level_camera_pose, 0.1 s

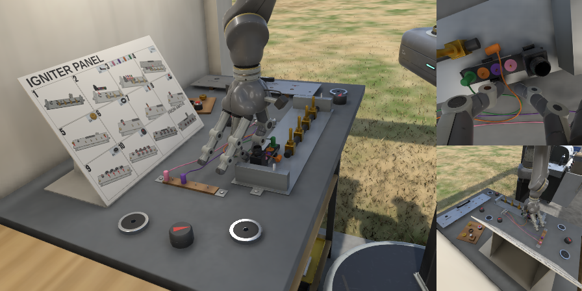R 47 401 750, 0 100 0, -73 0 -68, 15, tips 0 -20 176, 30 125 157, 0 18 178, -30 125 157. Base. Camera 428, -3 46 89, 100 8 0
R512600438500600500427500432015t500500500i500500500m500500500r500500500 B500500500

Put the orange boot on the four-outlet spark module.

R512601437500600500427500431016i500500499m500501500r500500499
